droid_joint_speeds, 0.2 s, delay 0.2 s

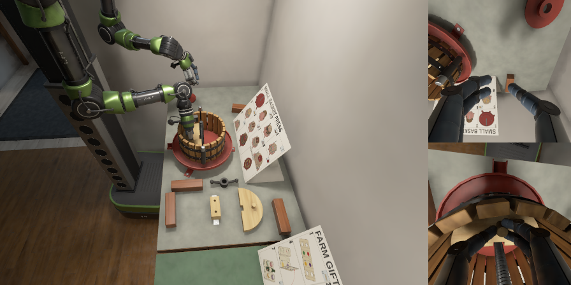R joints -24 -10 98 -33 -91 -80, 388 -134 143, 1 13 -99, -26 96 12, 6, tips 0 -11 144, 12 12 146, -12 12 146. L joints -27 -23 120 -45 -88 -66, 395 166 242, 41 -7 -91, 18 98 0, 27, tips 0 23 145, 12 -22 146, -12 -22 146. Torso joints 816. Base. Camera 520 -830 950, -2 63 -78, 100 4 1

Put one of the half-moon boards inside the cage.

[0.00, 0.04, -0.14, 0.00, 0.09, 0.06, 1.00, 0.000, 0.000, 0.000, 0.000, 0.000, 0.000, 0.000, 0.000, 0.000, 0.00, 0.00, 0.00, 0.00, 0.00, 0.00, 0.78, 0.000, 0.000, 0.000, 0.000, 0.000, 0.000, 0.000, 0.000, 0.000, 0.000, 0.000, 0.000, 0.00]
